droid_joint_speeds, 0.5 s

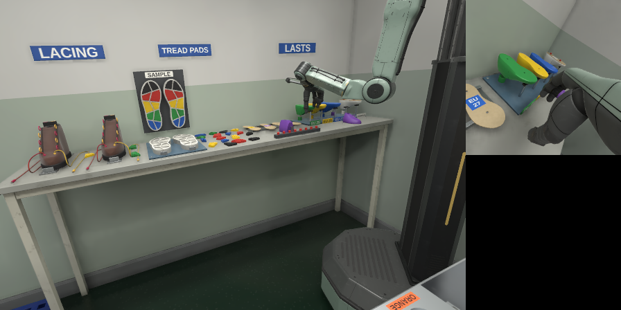R joints 22 1 112 -51 -102 81, 398 -312 937, 3 -25 -97, -45 -87 20, 74, tips 20 10 149, 31 102 150, 8 103 150, -14 48 79. Torso joints 727. Base. Camera 292 1084 1111, 38 -87 -31, -92 -38 -7

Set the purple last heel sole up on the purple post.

[0.00, 0.00, 0.02, 0.00, -0.01, -0.02, 0.36, 0.000, 0.000, 0.000, 0.000, 0.000, 0.000, 0.000, 0.000, 0.000, 0.000, 0.000, 0.000, -0.090, 0.000, 0.000, 0.000]
